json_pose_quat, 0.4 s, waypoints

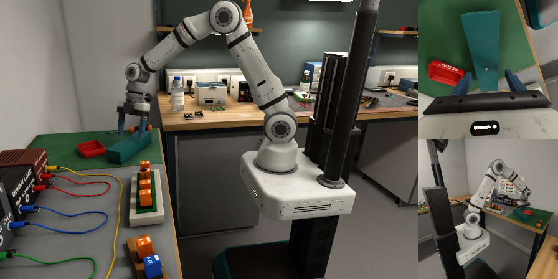R 591 -134 78, 18 25 -95, -88 48 -4, 76. Base. Camera 478 882 481, -17 -90 -39, -98 17 2
{"arm": {"position": [0.591, -0.134, 0.078], "rotation": [0.143, -0.506, 0.848, 0.062], "gripper": 0.076}, "base": [0.000, 0.000, 0.000]}

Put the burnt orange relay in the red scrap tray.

{"arm": {"position": [0.569, -0.032, 0.132], "rotation": [0.122, -0.591, 0.792, -0.093], "gripper": 0.048}}
